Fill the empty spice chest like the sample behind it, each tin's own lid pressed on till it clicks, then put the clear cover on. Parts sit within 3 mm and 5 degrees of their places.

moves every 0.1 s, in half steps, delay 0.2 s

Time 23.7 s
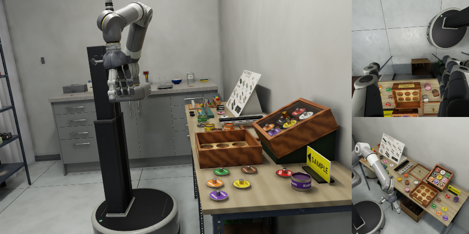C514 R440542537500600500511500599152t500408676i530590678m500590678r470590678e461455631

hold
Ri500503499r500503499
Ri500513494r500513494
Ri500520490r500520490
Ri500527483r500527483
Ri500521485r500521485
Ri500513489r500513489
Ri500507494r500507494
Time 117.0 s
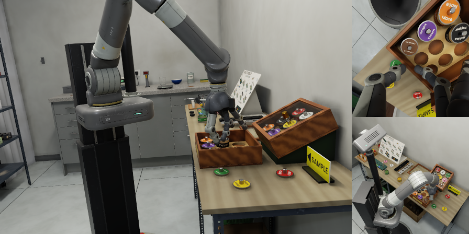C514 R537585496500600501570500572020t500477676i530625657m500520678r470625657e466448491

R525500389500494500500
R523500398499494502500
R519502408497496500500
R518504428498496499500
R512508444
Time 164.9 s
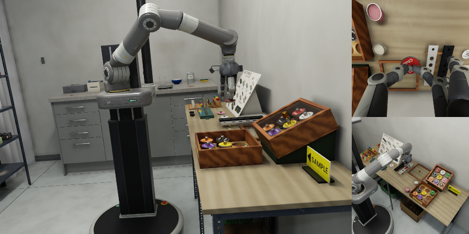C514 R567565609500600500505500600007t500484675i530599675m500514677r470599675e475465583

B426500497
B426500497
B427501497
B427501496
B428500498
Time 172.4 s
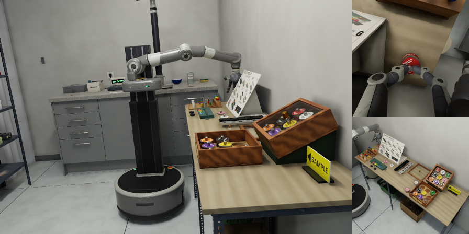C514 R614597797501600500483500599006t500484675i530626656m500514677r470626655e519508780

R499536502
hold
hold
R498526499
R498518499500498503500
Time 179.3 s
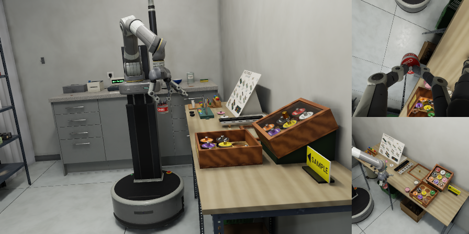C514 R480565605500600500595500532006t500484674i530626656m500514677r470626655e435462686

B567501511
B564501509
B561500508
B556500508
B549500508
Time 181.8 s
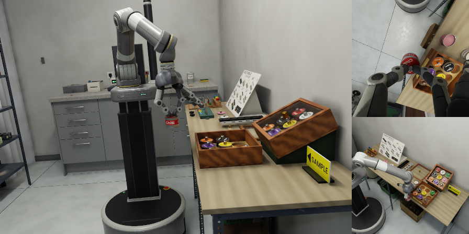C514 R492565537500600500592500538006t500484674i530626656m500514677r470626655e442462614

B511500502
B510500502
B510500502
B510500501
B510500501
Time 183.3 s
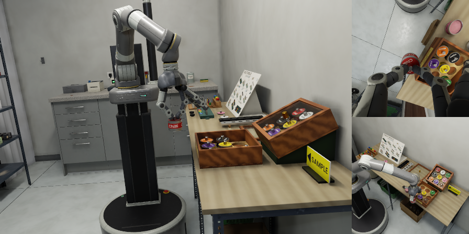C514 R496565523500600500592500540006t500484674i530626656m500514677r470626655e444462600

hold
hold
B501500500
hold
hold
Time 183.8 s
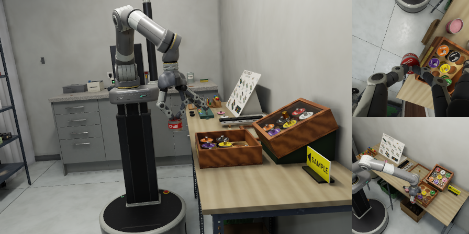C514 R496565522500600500592500540006t500484674i530626656m500514677r470626655e444462599

B501500500
B502500501
B503500501
B503500500
B503500500
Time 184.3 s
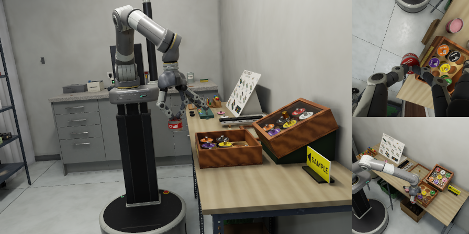C514 R496565521500600500592500540006t500484674i530626656m500514677r470626655e444462598

B503500500
B503500501
B503500501
B504500501
B504500500
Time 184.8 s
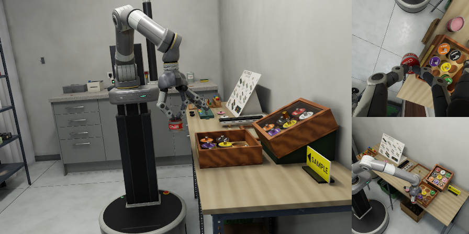C514 R496565520500600500592500540006t500484674i530626656m500514677r470626655e445462597

B505500500
B505500501
B505500501
B505500501
B505500501
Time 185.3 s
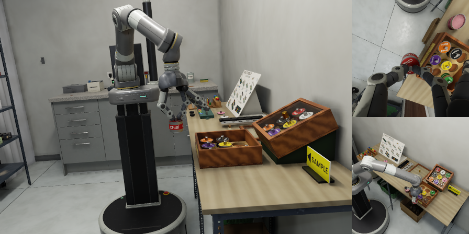C514 R497565517500600500592500540006t500484674i530626656m500514677r470626655e445462594

B505500501
B505500501
B505500501
B505500501
B506500500
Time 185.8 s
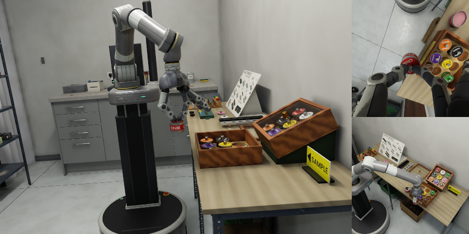C514 R498565515500600500591500541006t500484674i530626656m500514677r470626655e446462592

B506500500
B505500501
B505500501
B505500501
B505500501
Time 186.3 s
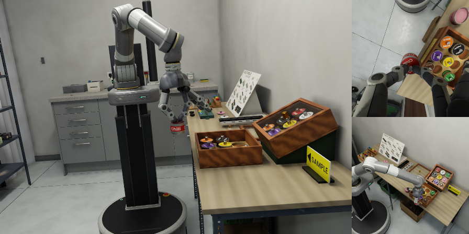C514 R498565512500600500591500541006t500484674i530626656m500514677r470626655e446462589

B505500501
B505500501
B505500501
B504500500
B504500500
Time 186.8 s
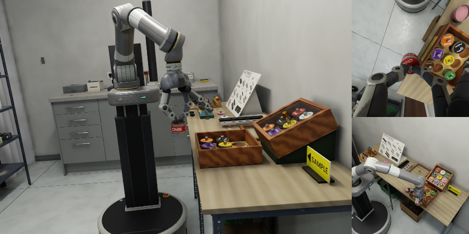C514 R499565510500600500591500541006t500484674i530626656m500514677r470626655e447462586

B504500500
B504500501
B503500501
B503500501
B503500500
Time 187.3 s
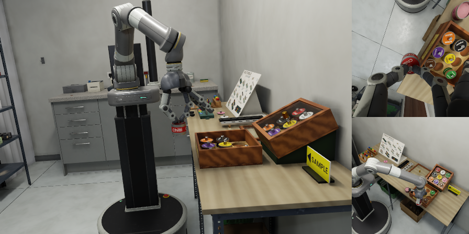C514 R499565507500600500591500541006t500484674i530626656m500514677r470626655e447462584

B503500500
hold
B502500500
hold
hold
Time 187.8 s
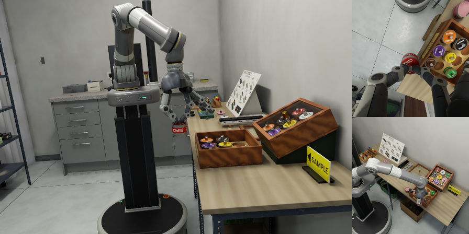C514 R500565506500600500591500541006t500484674i530626656m500514677r470626655e447462582

B501500500
hold
B505500501
B516500503
B528500505
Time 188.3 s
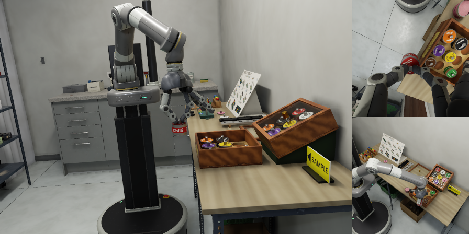C514 R500565505500600500591500541006t500484674i530626656m500514677r470626655e447462581

B531500505
B522500503
B508500505
B499500514
B498500528
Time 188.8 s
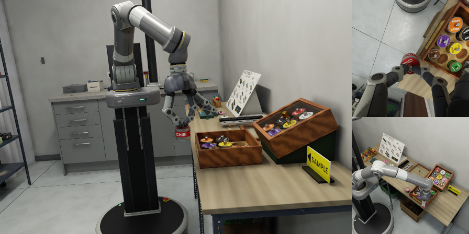C514 R503566493500600500591500542006t500484674i530626656m500514677r470626655e449462570

R504500501 B500500543
B500500555
B500500563
R502498504 B500500568
B500500569
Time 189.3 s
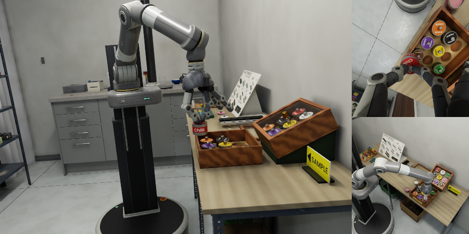C514 R523565505500600500584500553006t500484674i530626656m500514677r470626655e460462574

B500500566
R498498499500498500500 B500500559
B500500548
B500500534
R497498497 B500500519
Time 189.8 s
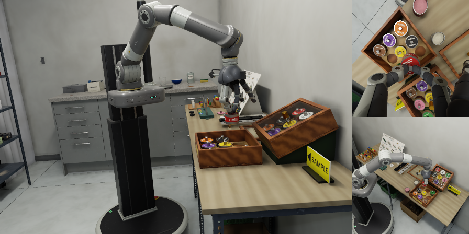C514 R557565534500600500568500573006t500484674i530626656m500514677r470626655e479462584

hold
R495498496
hold
R500500500500502500500
hold
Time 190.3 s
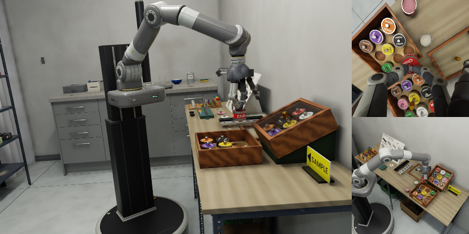C514 R565565543500600500563500578006t500484674i530626656m500514677r470626655e484462588

hold
hold
R493510496
R488524495
R491534495500502500500
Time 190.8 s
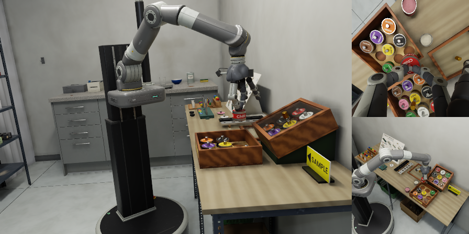C514 R564565543500600500563500577006t500484674i530626656m500514677r470626655e484462588

R495536496
R498530499500502500500
R498520499
R500510500
R499504502
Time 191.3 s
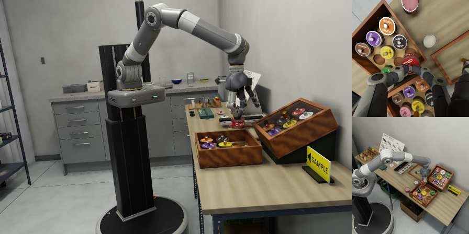C514 R563574542500600500565500576006t500484674i530626656m500514677r470626655e484464586

hold
hold
hold
R501516498
R503536500
R502554501
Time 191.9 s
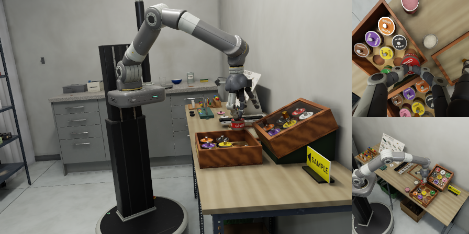C514 R563575542500600500565500576006t500484674i530626656m500514677r470626655e484464586

R500562500
R500556500
R500546500
R500534500
R500524500
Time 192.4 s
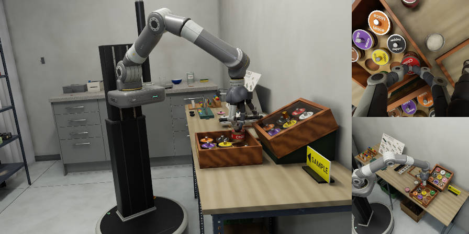C514 R563589542499600500565500576006t500484674i530626656m500514677r470626655e488471582

R499518502
R497516503
R499508502
hold
hold
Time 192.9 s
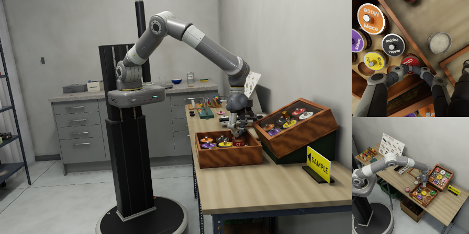C514 R563596542500600500565500576006t500484674i530626656m500514677r470626655e489474581

R499502502t500514494m500477490
R499498502t500499500m500499500
Rt500499500m500501500
R500498500t500498500m500502500
R500496500t500497500m500503500
R500494500t500495500m500506500
Rt500494500i500499501r500499501
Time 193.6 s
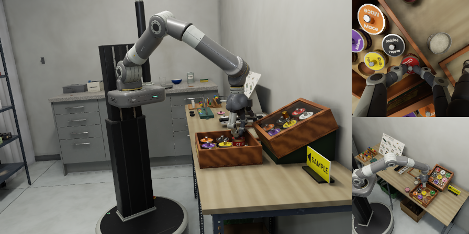C514 R563595542500600500565500576012t500481675i530626656m500517678r470626655e489473581

Rt500497500
Rt500498501
hold
R500496500t500499501
R499480502t500503499i500498502m500493498r500498502
R499462507t500501500i500499500m500499500r500500501
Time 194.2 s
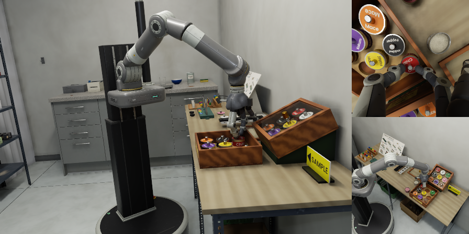C514 R563595542500600500565500576023t500475676i530625657m500522678r470625656e489473581

R501458530500498500500t500506498i500497502m500493498r500497503
R503464558500494500500t500500501i500501499m500502501r500499500
R505478589500492500500t500500501r500500499
R504490612500490500500r500504496
R503498619500488500500r500505496
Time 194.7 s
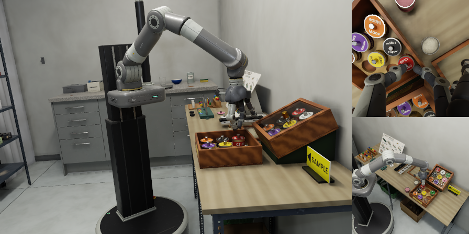C514 R563587548500600500563500578015t500478675i530623658m500517677r470622660e487466586

R504500620502486501500
R504500620502486501500m500501500
R504500620502486501500
R503498622500486500500
R503500622500484500500
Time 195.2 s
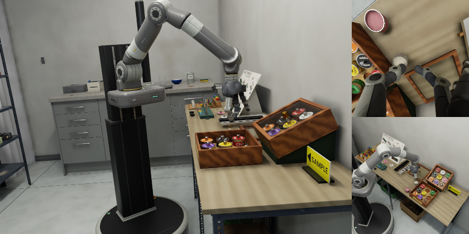C514 R564585580500600500554500584020t500477676i530625657m500520678r470624657e487457598

R504500620502484501500
R504500620503484500500
R504498620501482498500
R503498622500482500500
R504500620502482501500
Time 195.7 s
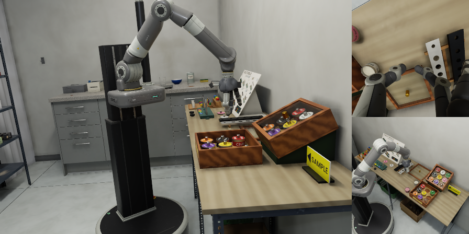C514 R566585614500600500541500591021t500477676i530625657m500521678r470625657e490453611

R504502620502484501500
R504500620500484500500
R503498622500484500500
R503498622501484498500
R504500620501484498500
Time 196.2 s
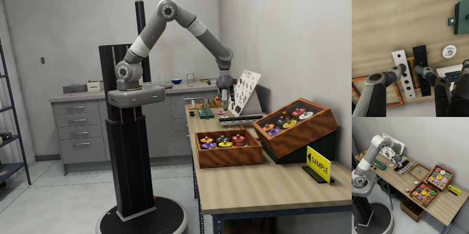C514 R567585647500600499525501597021t500477676i530625657m500521678r470625657e496453623

R504500620502484501500
R503500622502486501500
R504500620501486498500
R504500617501486498500
R502500610500490500500
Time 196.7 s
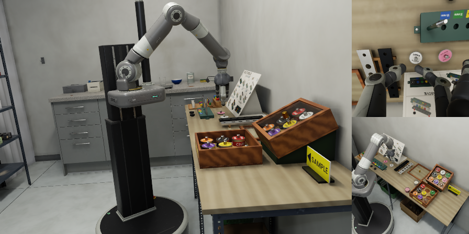C514 R569585681499600500511500599021t500477676i530625657m500521678r470625657e503457637

R503500598501492498500
R501502581501494498500
R500506561501496498500
R501514535
R501522511
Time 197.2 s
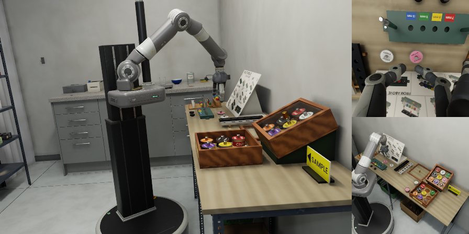C514 R570586709500600499501501600021t500477676i530625657m500521678r470625657e509464652

R500516500
hold
hold
hold
R501500498
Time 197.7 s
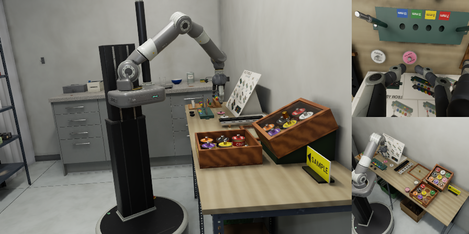C514 R570589714500600500500500600021t500477676i530625657m500521678r470625657e511467655

hold
hold
hold
R498518499
R498538499500498500500
R500552497
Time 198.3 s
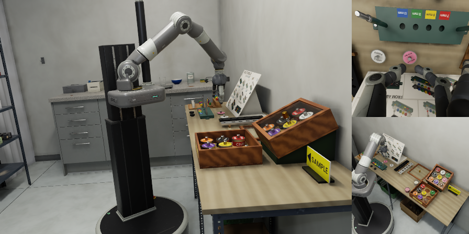C514 R570589714500600500500500600021t500477676i530625657m500521678r470625657e511467655

R501556496500500500500
R500548497
R500536500
R500524500
R498516499
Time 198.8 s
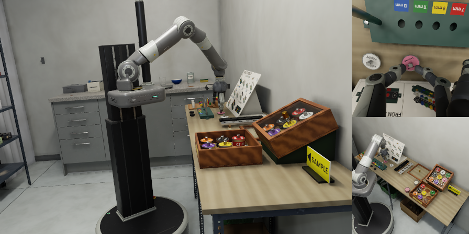C514 R570602713500600500500500600021t500477676i530625657m500521678r470625657e515473657

R498508499
hold
Rt500499500
R499504502
Rt500504500m500496500
R499502502t500505500m500495500
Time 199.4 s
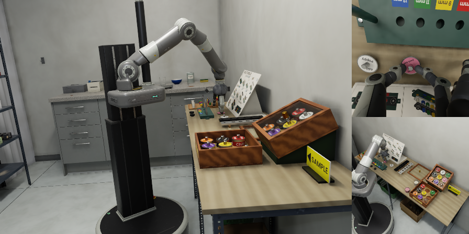C514 R570606713500600500500500600020t500478676i530625657m500521678r470625657e516475657

R499498502
R499498502t500505500m500499500
Rt500505500m500501500
Rt500501500m500499500
Rt500510495i500496503m500481492r500498502
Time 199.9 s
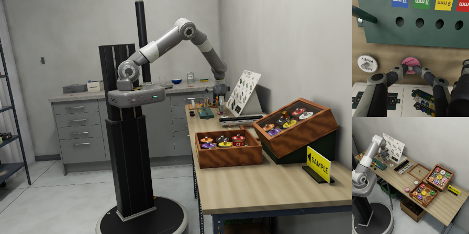C514 R570606713500600500500500600012t500482676i530625657m500518678r470625657e516475657

Rt500520490i500493506m500465482r500494505
Rt500527485i500493506m500457474r500492507
Ri500492506m500459475r500492506
Rt500527486i500492506r500492506
R500496500i500492505r500492506
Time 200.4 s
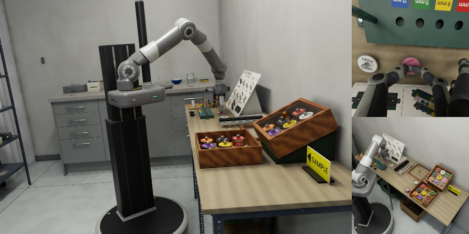C514 R570605713500600500500500600007t500485675i530618662m500515677r470619662e516475657

R500484500i500492505r500492505
R500464497i500492505r500492505
R496438489500502500500i500492505r500494504
R494416476500504500500i500492505r500493504
R488410453500506500500i500491504r500495503
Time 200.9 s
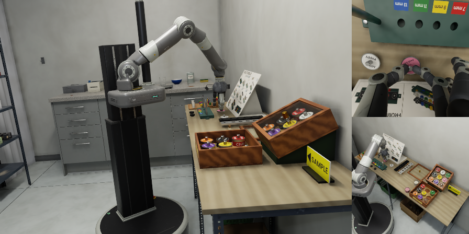C514 R570598712500600500500500600007t500485675i530604671m500515677r470606671e513470655

R481418430499508502500
R475436407500510503500
R472452391500512503500
R470466382499512502500
R469478380499512502500
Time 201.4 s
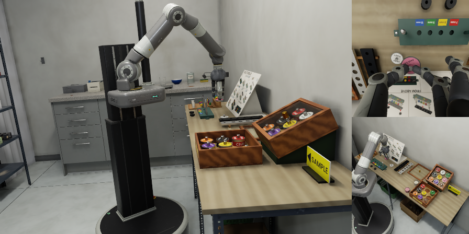C514 R565579695501600500507500600007t500485675i530595675m500515677r470601674e502456645

R469488380499512502500i500499501r500499500
R470494379499514502500
R469498380499514502500
R469500380499514502500r500497501
R469500380499514502500
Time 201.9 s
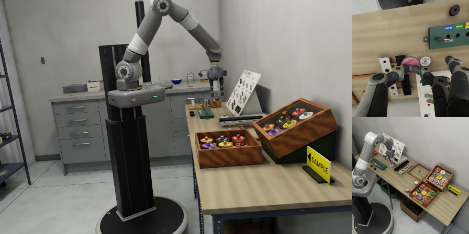C514 R557574662501600500519500598007t500485675i530595676m500515677r470600674e487445631

R469500380500514500500r500496501
R470498379500514500500
R469500380499514502500
R469500380499514502500
R470500382499512502500
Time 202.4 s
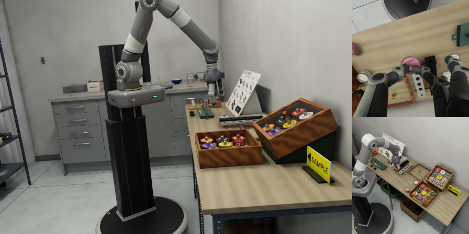C514 R548574629501600500532499595007t500485675i530594676m500515677r470595676e475440622

R470498379499512502500
R470500379500512500500
R469500380500512500500
R468500382497510500500
R471500390497508500500
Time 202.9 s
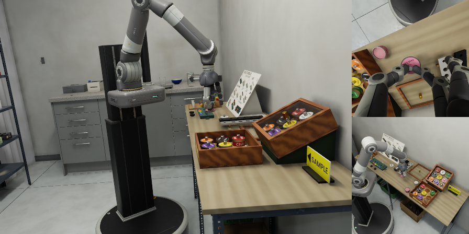C514 R539574596500600501543499590007t500485675i530594676m500515677r470595676e468439613

R475500401499508502500
R480504419499506502500
R484508436498504499500
R490514465
R495520488
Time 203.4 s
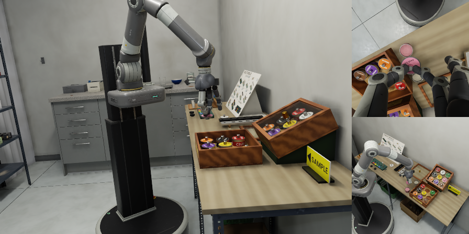C514 R532575569500600500549500587007t500485675i530594676m500515677r470595676e464442603

R500516500499500502500
R502508501
hold
hold
hold
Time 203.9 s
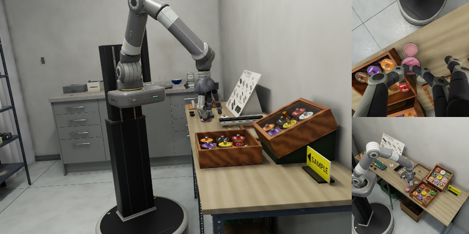C514 R531579566500600500550500587007t500485675i530594676m500515677r470595676e465444600

Ri500515492r500513494
Ri500517490r500517490
Ri500517490r500517490
Ri500516489r500516489
Ri500513490r500512491
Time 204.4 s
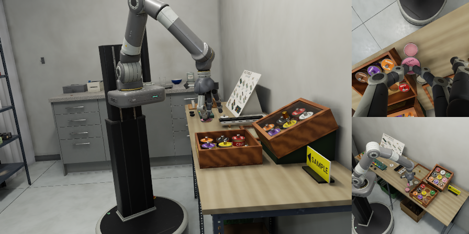C514 R531579566500600500550500587007t500485675i530608669m500515677r470608669e465444600

Ri500511491r500510492
Rr500507494
hold
hold
R495516503
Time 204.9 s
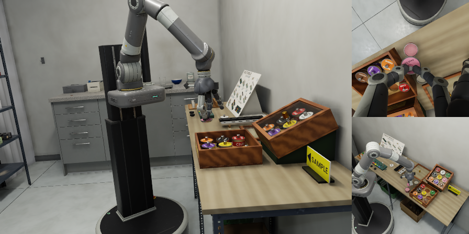C514 R531579566500600500550500587007t500485675i530625656m500515677r470625657e465444600

R488534505
R480546511
R474552515
R478552510
R488546505
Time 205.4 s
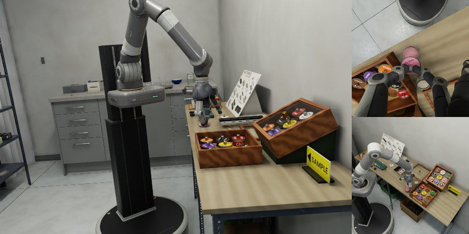C514 R528586568500600500550500587007t500485675i530626656m500515677r470626656e467445598

R496534502
R499520502
R499514502
R500512500
hold
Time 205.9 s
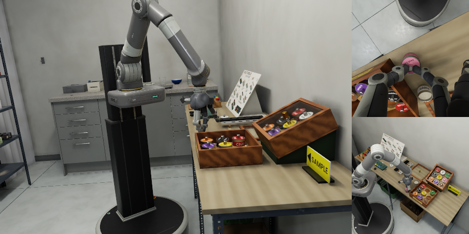C514 R525596569500600500550500587007t500485675i530626656m500515677r470626656e470449594

R500502500
hold
hold
R500512500
R500520500
R500526500
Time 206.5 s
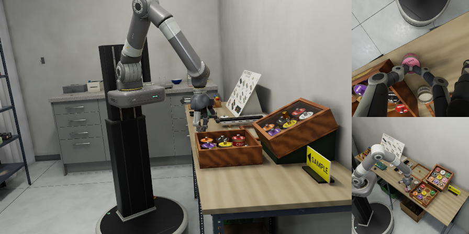C514 R526597569500600500550500587007t500485675i530626656m500515677r470626656e471450594

R500530500
R500530500
hold
R500522500
R500514500
R500506500
